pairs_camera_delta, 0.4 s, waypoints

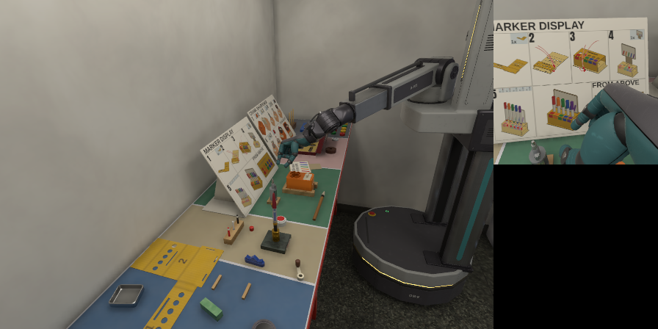R 142 -6 1065, -38 93 -2, -68 -26 68, 9, tips 16 28 122, 15 67 123, 6 36 87, -9 31 78, -18 32 70. Base. Camera 1413, -9 -90 -43

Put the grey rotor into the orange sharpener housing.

position x=-5 y=+30 z=-4 rotation rx=-0.2 ry=+0.9 rz=+0.5 grip=+1 thumb thumb_x=+0 thumb_y=+0 thumb_z=+0 index index_x=+0 index_y=+1 index_z=+0 ring ring_x=+0 ring_y=+0 ring_z=-1 little little_x=+0 little_y=+0 little_z=+0 | base forward=+0 left=+0 turn_left=+0.0
